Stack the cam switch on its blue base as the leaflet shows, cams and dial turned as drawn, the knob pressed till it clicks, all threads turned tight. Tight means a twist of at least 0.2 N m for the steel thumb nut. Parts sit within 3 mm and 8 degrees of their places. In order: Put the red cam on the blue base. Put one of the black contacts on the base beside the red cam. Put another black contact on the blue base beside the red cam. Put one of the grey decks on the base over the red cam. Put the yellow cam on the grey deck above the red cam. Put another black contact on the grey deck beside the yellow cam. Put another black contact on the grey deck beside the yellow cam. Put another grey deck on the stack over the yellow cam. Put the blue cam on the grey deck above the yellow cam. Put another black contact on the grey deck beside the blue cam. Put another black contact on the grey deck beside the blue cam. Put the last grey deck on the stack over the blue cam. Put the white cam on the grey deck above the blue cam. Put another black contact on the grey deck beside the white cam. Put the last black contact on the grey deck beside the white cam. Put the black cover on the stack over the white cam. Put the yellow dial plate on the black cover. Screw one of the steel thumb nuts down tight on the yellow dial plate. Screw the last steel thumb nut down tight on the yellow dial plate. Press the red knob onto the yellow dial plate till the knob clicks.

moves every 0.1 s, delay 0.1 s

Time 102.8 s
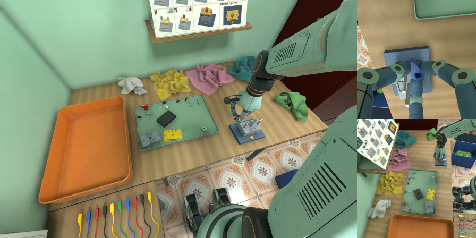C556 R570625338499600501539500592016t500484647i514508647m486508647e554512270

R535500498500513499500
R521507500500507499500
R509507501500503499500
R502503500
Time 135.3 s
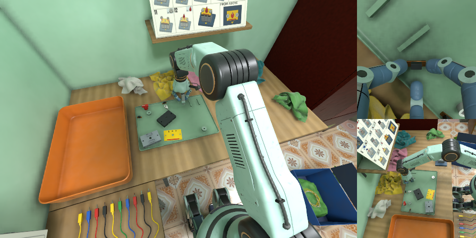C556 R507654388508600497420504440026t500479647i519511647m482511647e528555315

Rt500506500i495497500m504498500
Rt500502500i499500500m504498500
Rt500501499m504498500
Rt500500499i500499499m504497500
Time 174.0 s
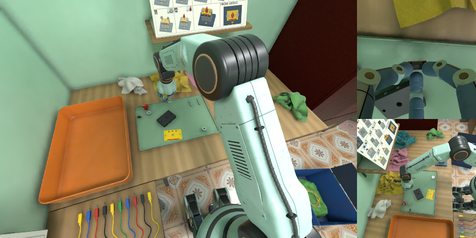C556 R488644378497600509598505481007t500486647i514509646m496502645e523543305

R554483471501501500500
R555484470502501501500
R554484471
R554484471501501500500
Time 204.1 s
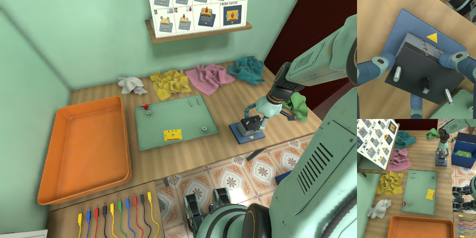C556 R590636338501600500404501473064t500461647i535520647m464521647e561517280

Rt500493500i505503500m495503500
Ri503502500m498502500
hold
R500499500
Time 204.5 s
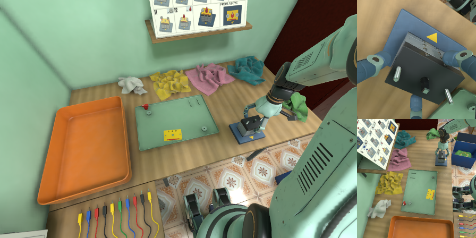C556 R590636338501600500404501473076t500455647i540523647m460523646e561517280

R500490500
R498481500
R489476500500501500500
R476477500501502499500t500506500i495497500m505497500
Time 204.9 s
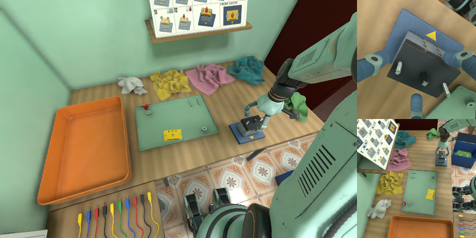C556 R590632338501600500404501473076t500454647i540523647m460523646e560515277

R458492500502502499500t500512500i490494500m510494500
R444509500503502499500t500512500i490494500m510494500
R438516500503503499500t500511500i490494500m510494500
R436516499504504499500t500504499i495497499m505497499
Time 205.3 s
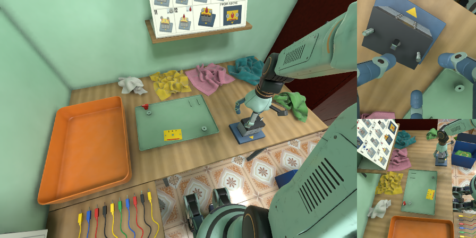C556 R573628339503600503403503476058t500464647i532519647m468519647e554512271

R435516499504503499500t500503500i497498500m503498500
R436516499504503499500t500504499i496498499m504498499
R437517500504503500500t500508498i491495497m509495497
R436517500504503500500t500502500i497498500m503499500
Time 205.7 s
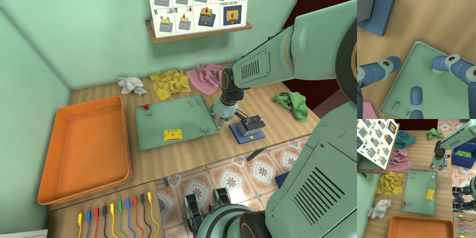C556 R545635339506599509402508481044t500470646i527515646m474515646e548513271

R437516500504503500500t500497501i502501501m498501501
R436516500504503500500
R439516500504503500500
R444515500504503500500
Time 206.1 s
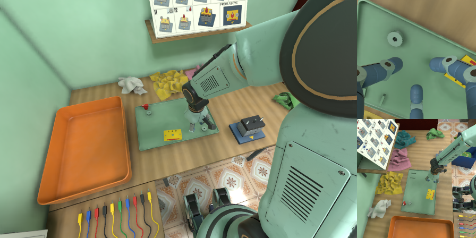C556 R517642339508599514401510487041t500471646i525514646m476514646e539516278

R456512500503502500500
R471508500502501501500
R485504500501501501500
hold
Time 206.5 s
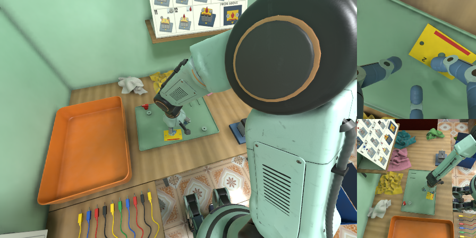C556 R498647339509598519401511490043t500470646i525515646m475515646e529521282

hold
hold
R501508500
R501515500
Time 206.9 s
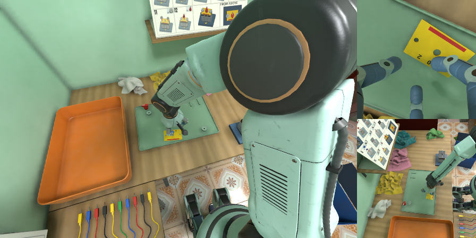C556 R497647339509598519401511491043t500470646i525515646m475515646e528522283

R500515500
R500511500
R500506500
hold
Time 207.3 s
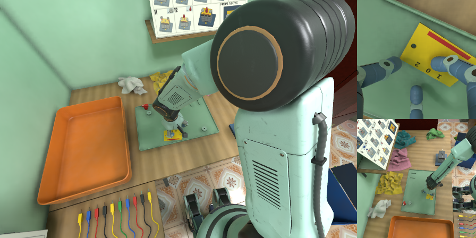C556 R497653339509598519401511491043t500470646i525515646m475515646e526524286

R500501504
R499501507501500500500i501501501
R499501506
R500500503
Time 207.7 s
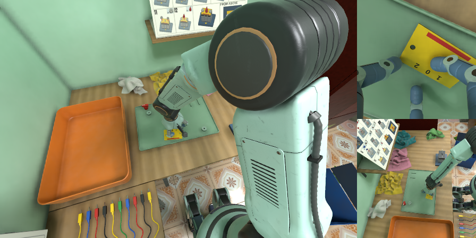C556 R497653340508598519401510491043t500470646i525514646m475515646e526525286

R500493501
R500485501i501501501
R500480500
R499481500
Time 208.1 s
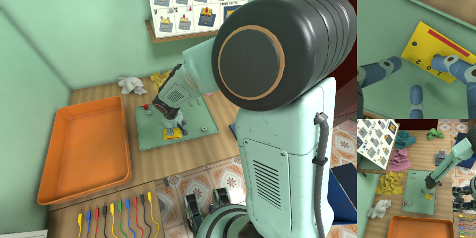C556 R497650341509598519401510491044t500470646i526515647m475515646e527523285

R500489500
R500497500i499499499
R500500500
hold
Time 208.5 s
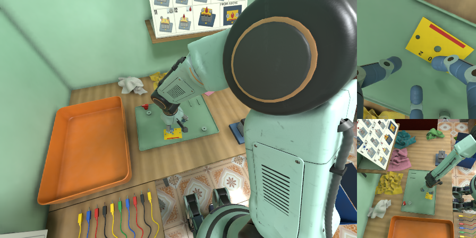C556 R496645341509598519401510491043t500470646i526515647m475515646e529521282

R500500499499500500500t500494500i506503500m494503500
R501500497497500501500t500484500i514508500m486508500
R502501495494499503500
R504502492491499504500m491505500
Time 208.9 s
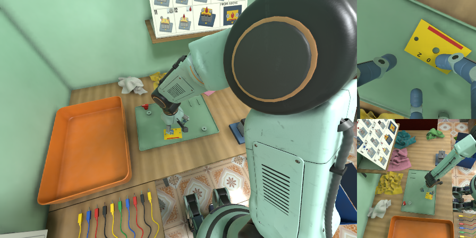C556 R497645340507598516401509490063t500459647i534519647m466519646e529521282

R504502490489500505500
R503502491490500504500
R502501493493500503500
R501500496496500502500
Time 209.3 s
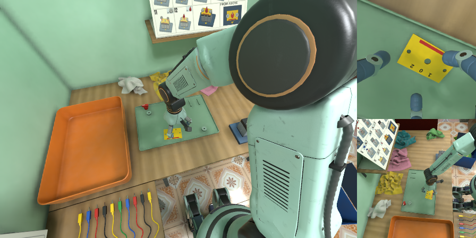C556 R498646336501600502401502489075t500454646i539522646m461523646e531521284

hold
hold
hold
R500507500
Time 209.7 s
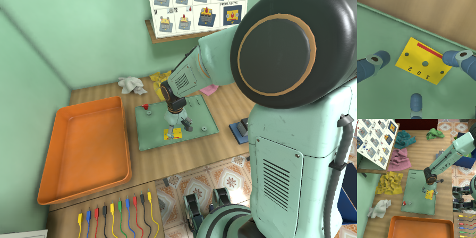C556 R498646335500600500401500489075t500454646i539522646m460523646e532522284

R501514500
R501515500
R500514500
R500512500
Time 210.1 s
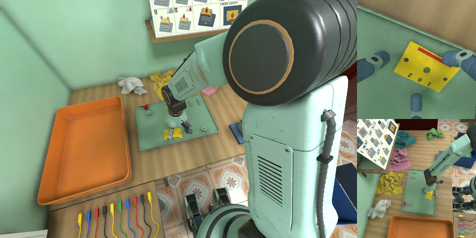C556 R498651335500600500401500489075t500454646i539522646m460523646e530523287

R500510499
R500506500
R500502500
Rt500505500i496498500m504498500
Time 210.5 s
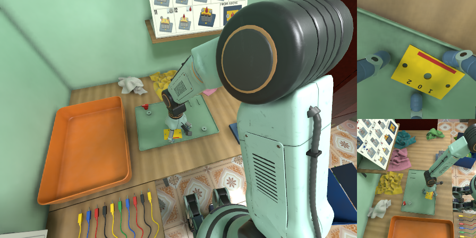C556 R498655335500600500401500489075t500454646i539522646m461523646e529525289

hold
Rt500505500i496498500
Rt500505500i496498500m504498500
Rt500505500i496498500m504498500
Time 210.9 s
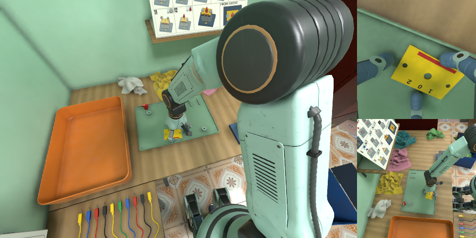C556 R498655335500600500401500489067t500460647i536520646m463521646e529525289

Rt500505500i496498500m504498500
Rt500505500i496498500m504498500
Rt500505500i496498500m504498500
Rt500505500i496498500m504498500
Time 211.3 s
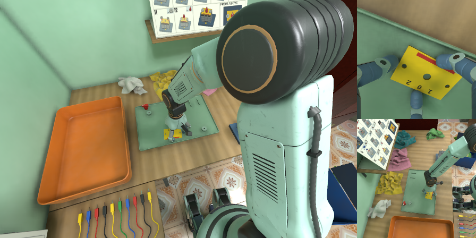C556 R498655335500600500401500489057t500466647i531518646m466520646e529525289

Rt500505500i496498500m499500500
Rt500505500i496498500
Rt500501500i495497500
Rt500501500i499499500m501500500
Rt500504498i495497498m506497499
